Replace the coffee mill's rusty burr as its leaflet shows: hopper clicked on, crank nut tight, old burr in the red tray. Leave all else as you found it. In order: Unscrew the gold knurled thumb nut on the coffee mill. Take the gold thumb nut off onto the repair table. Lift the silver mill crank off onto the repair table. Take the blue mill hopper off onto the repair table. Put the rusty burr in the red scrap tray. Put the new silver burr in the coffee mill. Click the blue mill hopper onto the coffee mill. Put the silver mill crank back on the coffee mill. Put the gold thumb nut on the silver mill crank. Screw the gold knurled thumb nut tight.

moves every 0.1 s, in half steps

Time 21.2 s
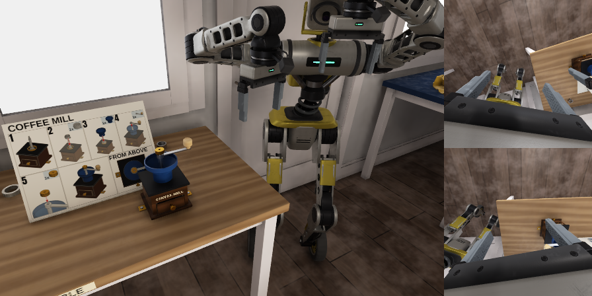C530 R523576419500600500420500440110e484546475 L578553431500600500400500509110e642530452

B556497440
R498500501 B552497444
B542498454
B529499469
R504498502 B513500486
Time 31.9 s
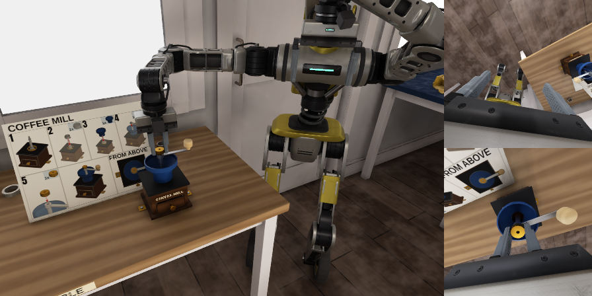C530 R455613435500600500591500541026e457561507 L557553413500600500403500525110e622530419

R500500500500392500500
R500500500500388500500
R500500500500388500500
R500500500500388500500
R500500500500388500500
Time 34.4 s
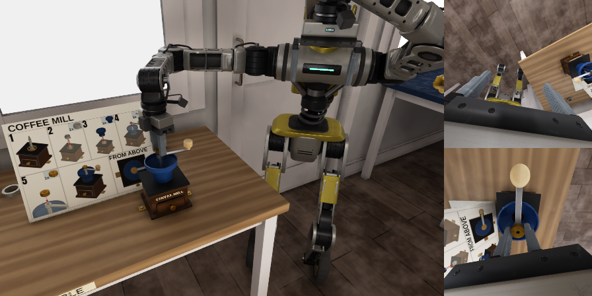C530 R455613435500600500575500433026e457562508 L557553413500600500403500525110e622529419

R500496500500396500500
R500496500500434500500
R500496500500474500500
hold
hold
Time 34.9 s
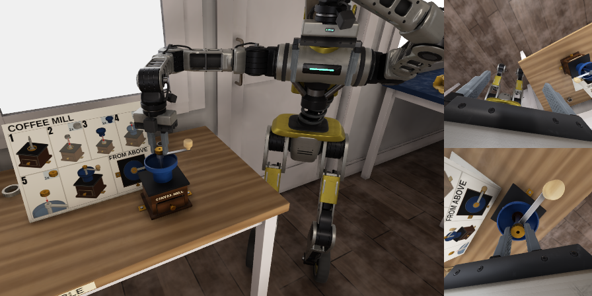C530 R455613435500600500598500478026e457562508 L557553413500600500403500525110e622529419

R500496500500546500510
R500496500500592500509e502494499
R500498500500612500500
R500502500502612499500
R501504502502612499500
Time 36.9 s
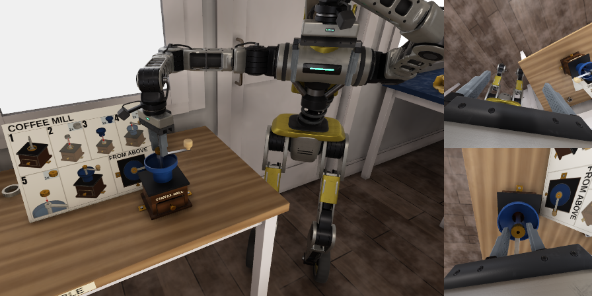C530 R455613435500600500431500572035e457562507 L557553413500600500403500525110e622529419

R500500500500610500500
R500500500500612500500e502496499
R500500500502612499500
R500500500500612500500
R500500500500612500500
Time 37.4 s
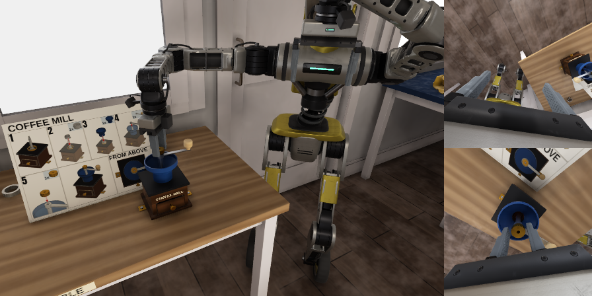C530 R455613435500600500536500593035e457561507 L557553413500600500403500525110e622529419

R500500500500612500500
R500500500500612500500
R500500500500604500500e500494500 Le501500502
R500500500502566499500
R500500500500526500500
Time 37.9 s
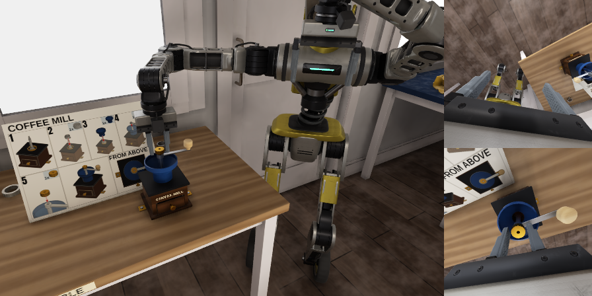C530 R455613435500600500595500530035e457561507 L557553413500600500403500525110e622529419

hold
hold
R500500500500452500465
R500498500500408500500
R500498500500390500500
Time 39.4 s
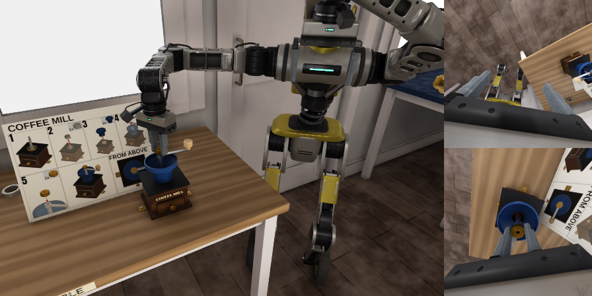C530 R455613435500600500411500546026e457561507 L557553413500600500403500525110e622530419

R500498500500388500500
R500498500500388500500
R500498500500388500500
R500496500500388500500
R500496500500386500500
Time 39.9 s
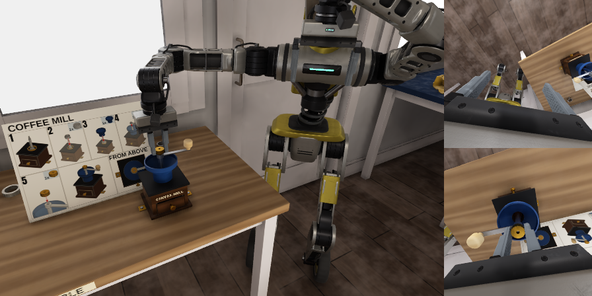C530 R455613435500600500415500447026e457562507 L557553413500600500403500525110e622530419

R500496500500386500500
R500496500500388500500e501494502
R500496500500388500500
R500496500500388500500
R500496500500388500500
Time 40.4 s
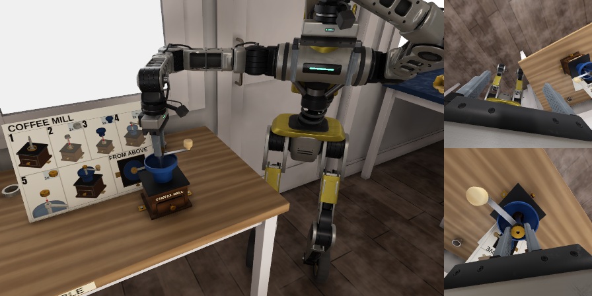C530 R455613435500600500502500400026e457561507 L557553413500600500403500525110e622529419

R500496500500388500500
R500496500500388500500
R500496500500388500500
R500496500500388500500e500494500 Le501500502
R500496500500396500500
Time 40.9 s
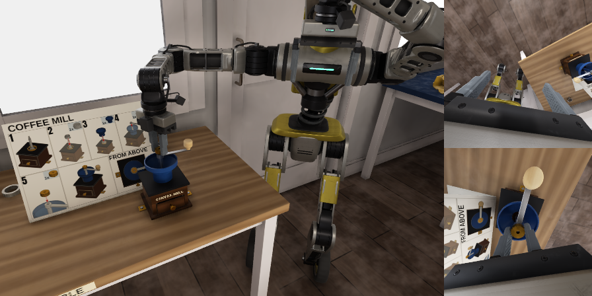C530 R455613435500600500587500450026e457561508 L557553413500600500403500525110e622529419

R500496500500434500500
hold
R500496500500496500500
hold
hold
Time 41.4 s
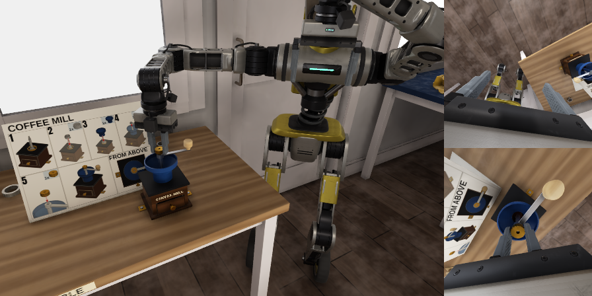C530 R455613435500600500597500478026e457561508 L557553413500600500403500525110e622529419

R500496500500546500510
R500496500500592500509
R500498500502610499500
R500502500502610499500
R501502502500612500500
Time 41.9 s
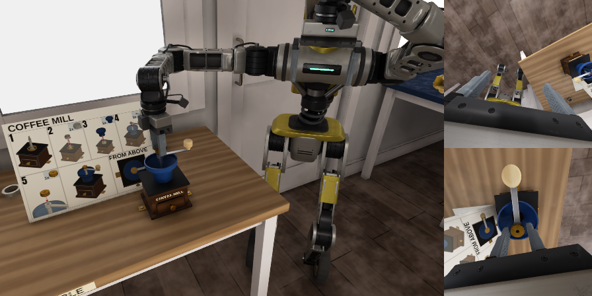C530 R455612435500600500558500418035e457562507 L557553413500600500403500525110e622529419

R501500502500612500500
R500500500500612500500e501494502 Le498500501
R500502500500612500500
R500500500500612500500
R500500500500612500500
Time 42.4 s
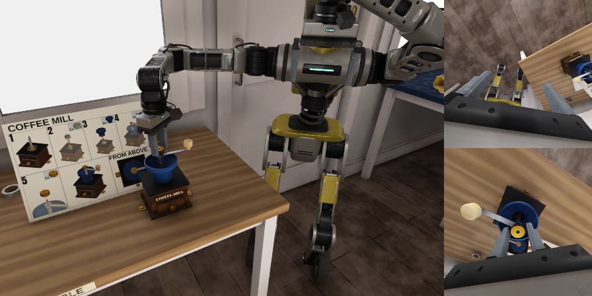C530 R455612435500600500450500413035e457561507 L557553413500600500403500525110e622529419

R500500500500612500500
R500500500500612500500
R500500500500612500500
R500500500500612500500e502494503
R500502500500612500500
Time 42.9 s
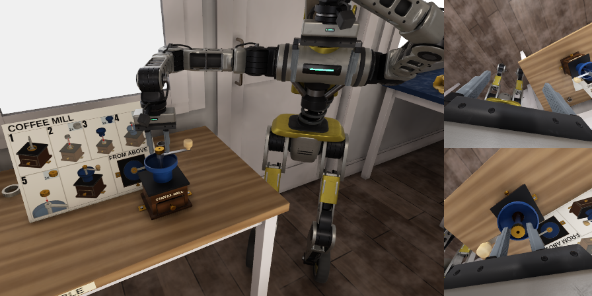C530 R455613435500600500400500498035e457561507 L557553413500600500403500525110e622529419

R500500500500610500500
R500500500500610500500
R498500501500612500500
R500500500500612500500
R500500500500612500500
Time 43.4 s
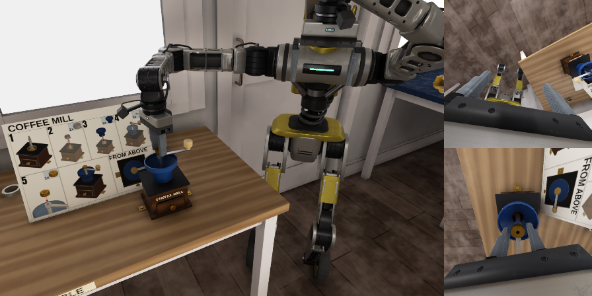C530 R455613435500600500446500584035e457561508 L557553413500600500403500525110e622529419

R500500500500612500500
R500500500500612500500e502496499
R500500500502612499500
R502500499500612500500
R500502500500612500500
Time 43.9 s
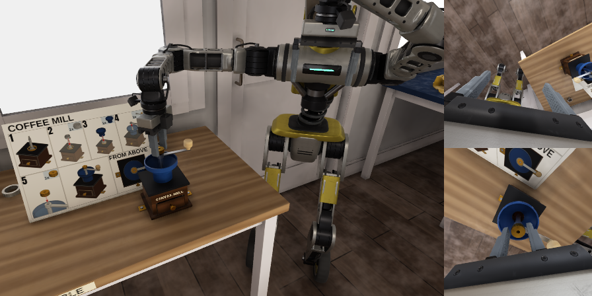C530 R455613435500600500545500589035e457561507 L557553413500600500403500525110e622529419

R500500500500612500500
R500500500502612499500
R500500500500604500500e502494499
R500500500500566500500
R500498500500524500500
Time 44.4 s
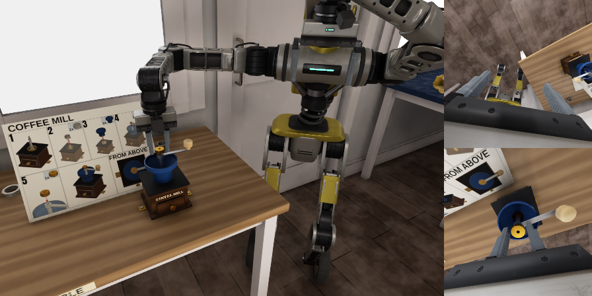C530 R455613435500600500596500529035e457561508 L557553413500600500403500525110e622529419

hold
hold
R500500500500454500465
R500500500500408500500
R500500500500390500500
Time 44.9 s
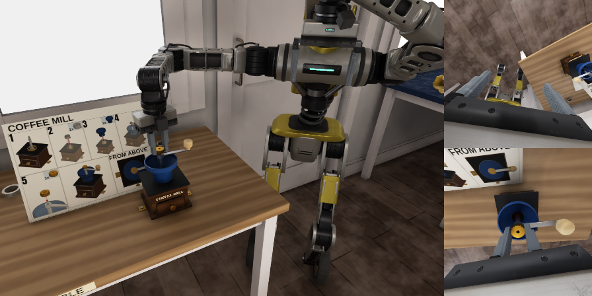C530 R455613435500600500575500566027e457561507 L557553413500600500403500525110e622529419

R500500500500390500500
R500500500500388500500
R500500500500388500500
R500500500500388500500
R500500500500388500500e501494502
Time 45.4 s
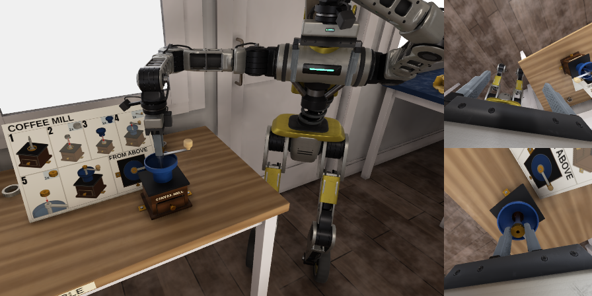C530 R455613435500600500483500598027e457562507 L557553413500600500403500525110e622529419

R500500500500388500500
R500500500500388500500
R499500498500388500500
R499498498500388500500
R499498498500388500500
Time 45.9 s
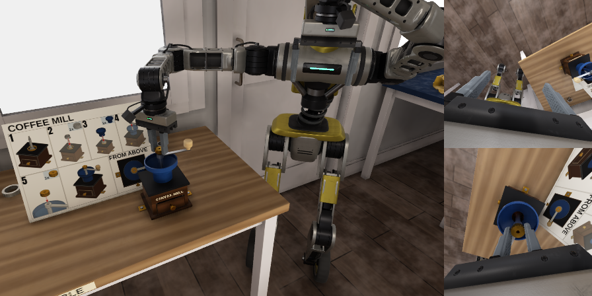C530 R455613436500600500407500536027e457561507 L557553413500600500403500525110e622529419

R500498500500388500500
R500498500500388500500
R500498500500388500500e500494500 Le501500502
R499498498500388500500
R500498500500388500500
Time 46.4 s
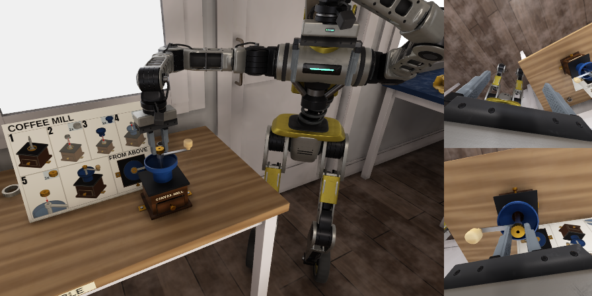C530 R455613436500600500421500439027e457561507 L557553413500600500403500525110e622529419

R500498500500388500500
R500498500500388500500
R500498500500388500500
R500498500500388500500
R500498500500388500500
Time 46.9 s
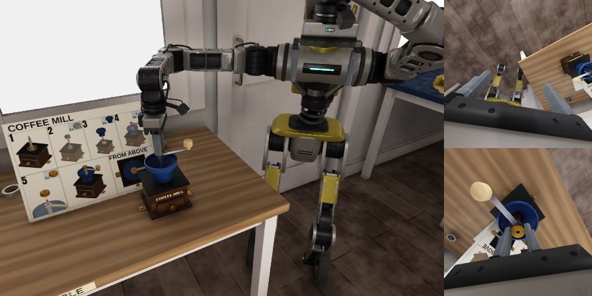C530 R455612435500600500512500401027e457562507 L557553413500600500403500525110e622529419

R500498500500388500500e500494500 Le501500502
R500498500500388500500
R500498500500388500500
R500496500500388500500
R500496500500396500500
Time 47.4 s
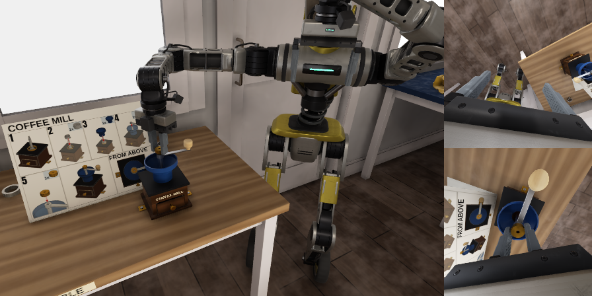C530 R455612435500600500587500450027e457561507 L557553413500600500403500525110e622529419

R500496500500434500500
hold
R500496500500496500500
hold
hold
R500498500500546500510
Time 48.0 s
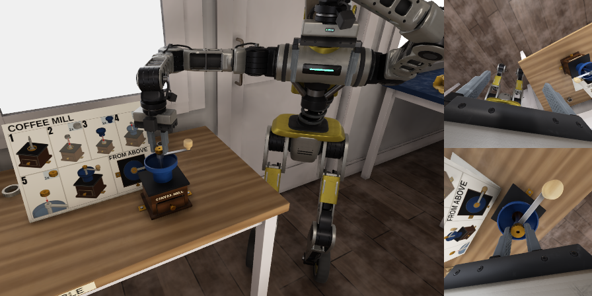C530 R455612435500600500597500477027e457562507 L557553413500600500403500525110e622529419

R500498500500592500508
R501498502500610500500
R500502500500610500500e503492501
R500502500500610500500
R500500500500610500500
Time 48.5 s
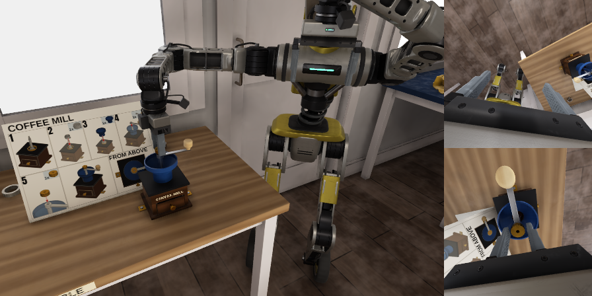C530 R455612435500600500540500408035e457561507 L557553413500600500403500525110e622529419

R501502502502612499500
R500500500500612500500
R500500500500610500500
R500500500500610500500
R500500500500612500500
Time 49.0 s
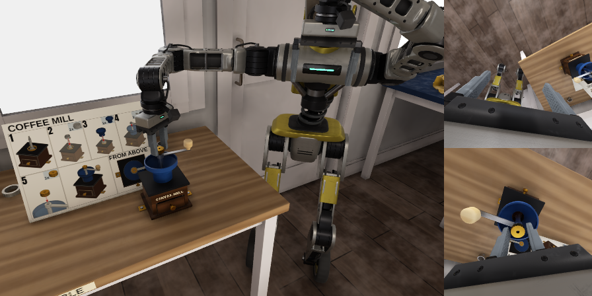C530 R455612435500600500443500418035e457561507 L557553413500600500403500525110e622529419

R500500500500612500500
R500502500500610500500
R498502501500610500500e502494503
R500500500500612500500
R500500500500612500500
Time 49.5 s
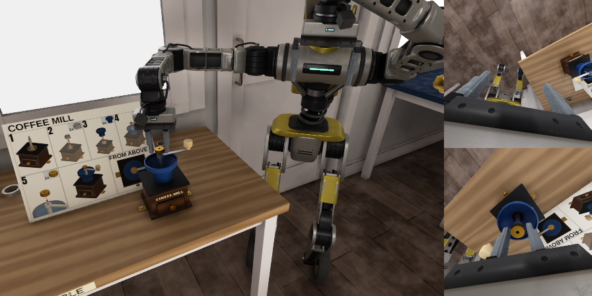C530 R455612435500600500400500507035e457561507 L557553413500600500403500525110e622529419

R500502500500610500500
R500500500500610500500
R500500500500612500500
R500500500501612502500
R500500500501610502500
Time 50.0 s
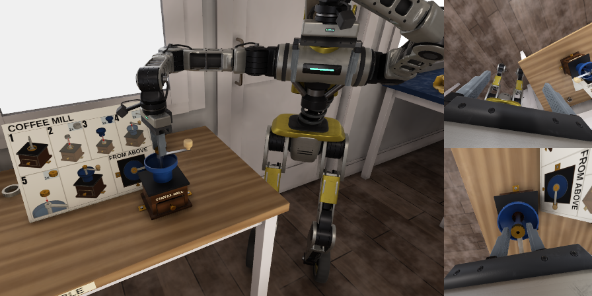C530 R454613435500600500454500589035e457562507 L557553413500600500403500525110e622529419

R502500499500610500500e503494501
R500500500500610500500
R500500500500612500500
R500502500500612500500
R500500500500610500500
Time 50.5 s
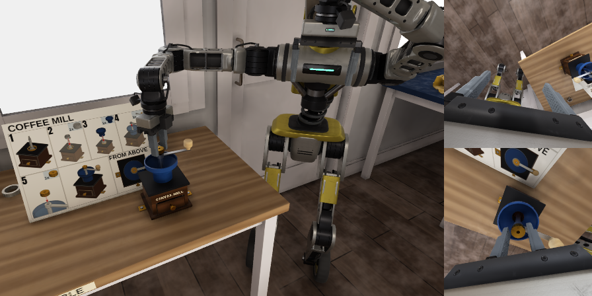C530 R455613435500600500551500586035e457561507 L557553413500600500403500525110e622529419

R500500500500610500500
R500500500500604500500
R500500500500566500500
R500500500500524500500
hold
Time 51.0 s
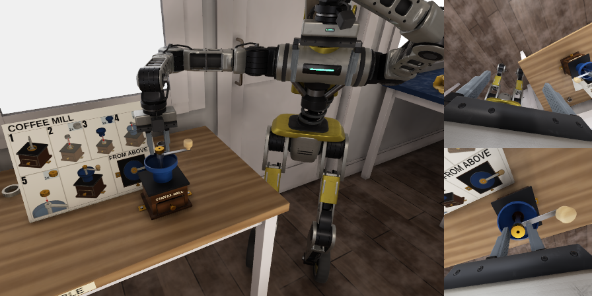C530 R455613435500600500595500533035e457562507 L557553413500600500403500525110e622529419

hold
R500500500500456500465
R500500500500410500500e501494502
R500500500500392500500 Le496506498
R498500501500392500500
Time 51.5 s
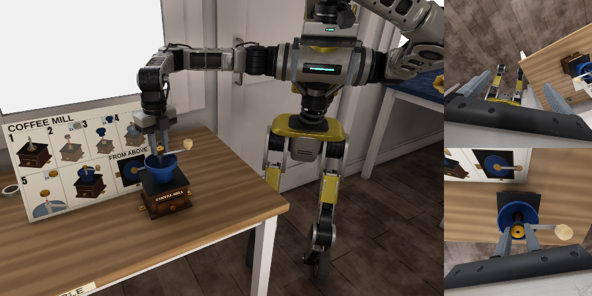C530 R455613435500600500566500575026e457561507 L557553413500600500403500525110e622529419

R498500501500390500500
R498500501500390500500
R498500501500392500500e502496499
R498500501500392500500
R497500499500390500500
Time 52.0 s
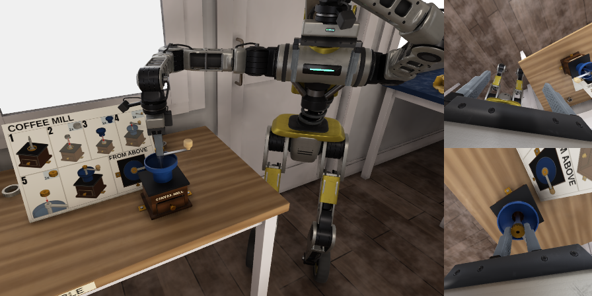C530 R455613436500600500473500596026e457561508 L557553413500600500403500525110e622530419

R499500498500390500500
R499500498500390500500
R499498498500390500500
R499498498500390500500e502494499
R499498498500392500500
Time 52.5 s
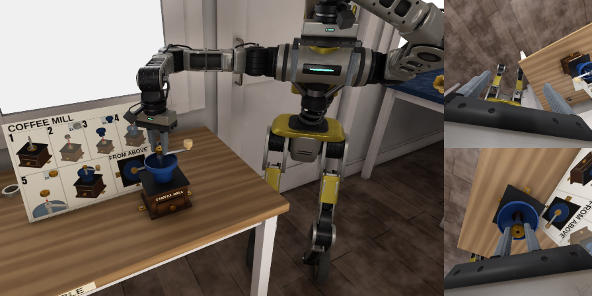C530 R455613436500600501404500528026e457561507 L557553413500600500403500525110e622530419

R499498498500392500500
R499498498500390500500
R499498498500390500500
R499498498499390498500
R499498498499390498500
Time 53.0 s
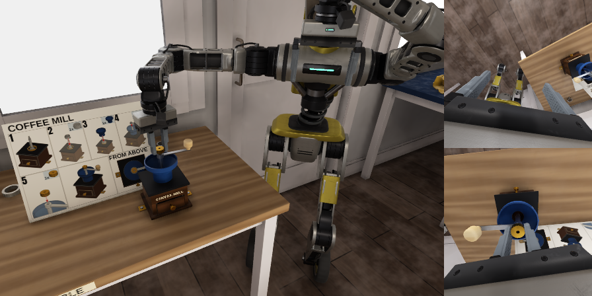C530 R455613436500600500425500434026e457562507 L557553413500600500403500525110e622530419

R502498499500390500500
R502498499500392500500e503492501
R502498499500390500500
R502498499500390500500
R500500500500390500500
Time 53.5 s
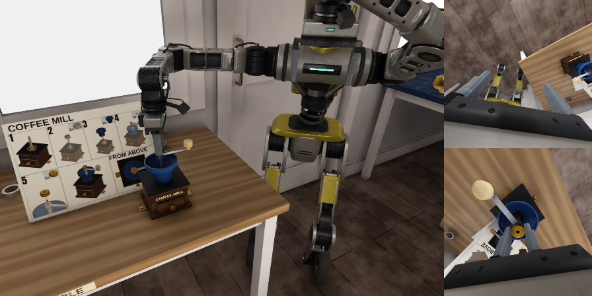C530 R455612435500600500516500401026e457561507 L557553413500600500403500525110e622530419

R500500500500392500500
R500498500500392500500
R500496500500390500500
R500496500502398499500
R500498500502436499500
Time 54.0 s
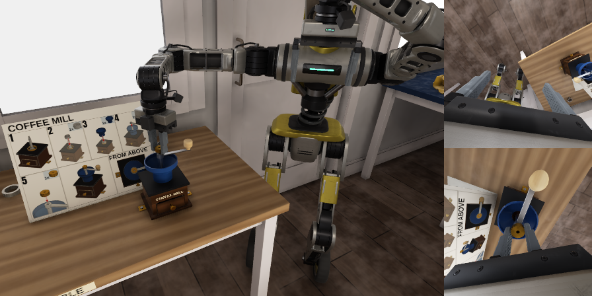C530 R455612435500600500591500458026e457562507 L557553413500600500403500525110e622530419

R500500500500476500500
hold
hold
R500486500
R503470501
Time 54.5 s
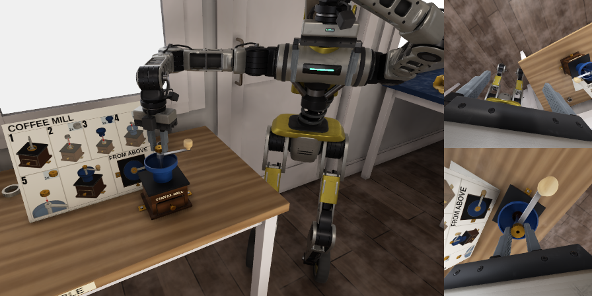C530 R455611435500600500595500468026e457562507 L557553413500600500403500525110e622530419

R517456506500504500500
R537452511500508500500
R562466519500510500500
R583488525500512500500
R596498529500512500500e501496513
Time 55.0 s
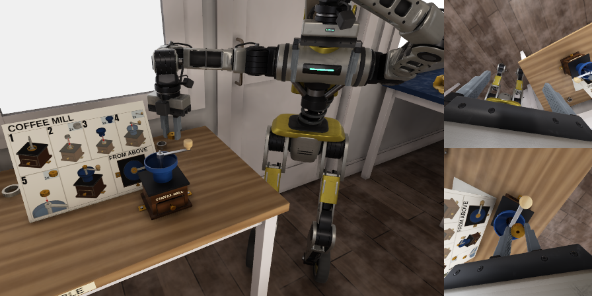C530 R467602439499600500592500462026e457560510 L557553413500600500403500525110e622530419

R601504533502512499500e501494509
R600518531501512497500e501498502
R596536529501514497500e500504496
R582558523501514497500e499510491
R565580519499514498500e500512493
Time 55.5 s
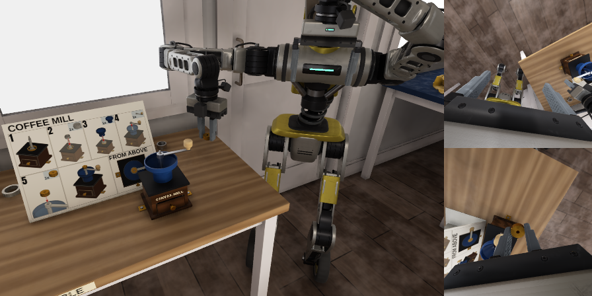C530 R492609447500600500587500451026e457561510 L557553413500600500403500525110e622530419

R546596514499514498500
R534600510500512500500
R528604509500510500500
R526604508500510500500
R525604506499512498500
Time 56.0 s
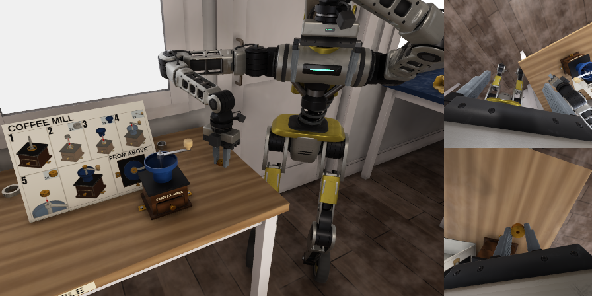C530 R501636450500600500581501442026e458566505 L557553413500600500403500525110e622530419

R523600507499512498500
R517590506500510500500e506522466
R509574504500508500500e507522473
R504550500e504516484
R501530502
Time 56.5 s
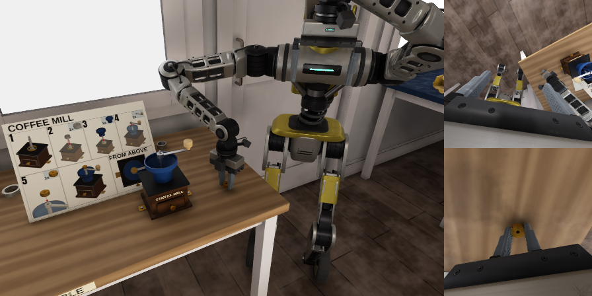C530 R505658451500600500576500435026e459573497 L557553413500600500403500525110e622530419

R500512500
R500504500
hold
hold
R500502500500500500516
R500500500
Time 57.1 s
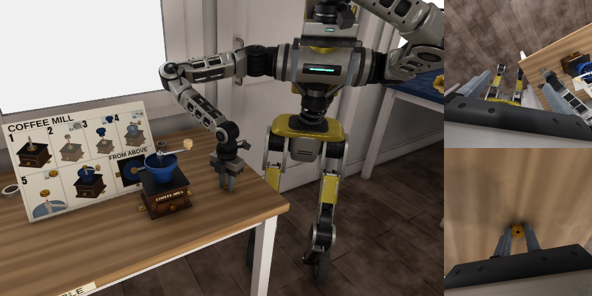C530 R505659451500600500576500435026e459573497 L557553413500600500403500525110e622530419

hold
hold
R497480499500502500500
R497446499500506500500
R491416496500508500500
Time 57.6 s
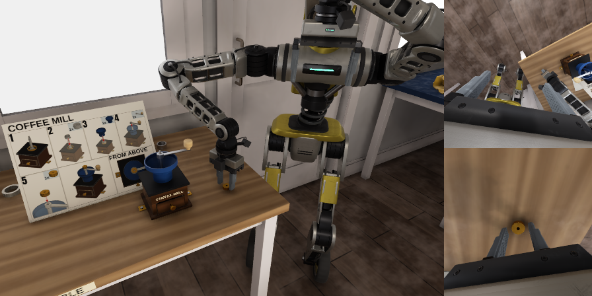C530 R505654451500600500575500434042e459572499 L557553413500600500403500525110e622530419

R483400494498510501500
R475396494498512501500
R473394493500512500500
R472394491500512500500
R471394490501512502500
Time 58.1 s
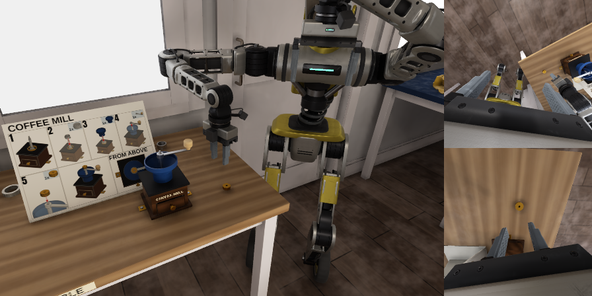C530 R499627449500600499567499426042e457564508 L557553413500600500403500525110e622530419

R460400487501512502500
R446408483501514502500
R427426479500514500500
R411450472499514503500
R400474469499514503500
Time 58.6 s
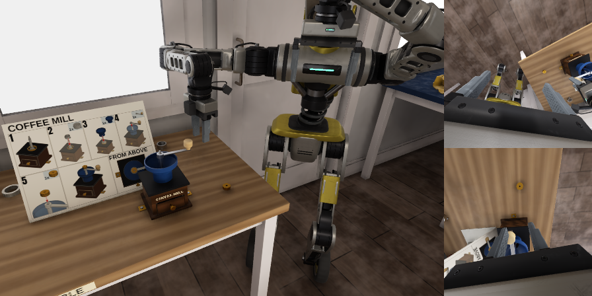C530 R483605444499600499558500418042e457561511 L557553413500600500403500525110e622530419

R394490468499512503500e502492496
R397502468498512504500
R405508470498512504500
R426526477498510504500
R451550485499510503500
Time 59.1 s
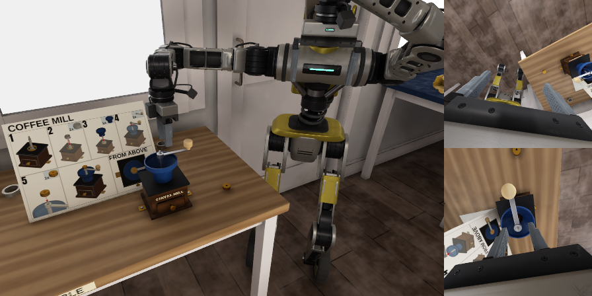C530 R458606436497600498549499413042e457560509 L557553413500600500403500525110e622530419

R474560492499508503500
R491550496
R499530498
R500512500
hold
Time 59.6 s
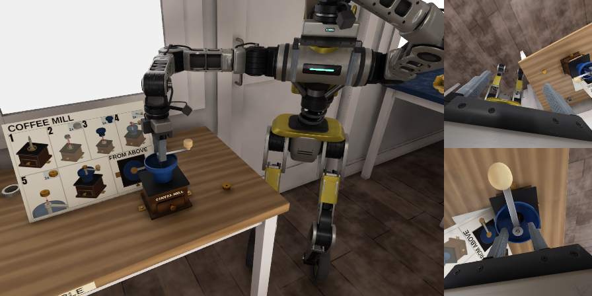C530 R455616435496600498546500411042e457562509 L557553413500600500403500525110e622530419

R500500500
hold
R500500500500500500460
R500500500500500500460
R500500500500500500475
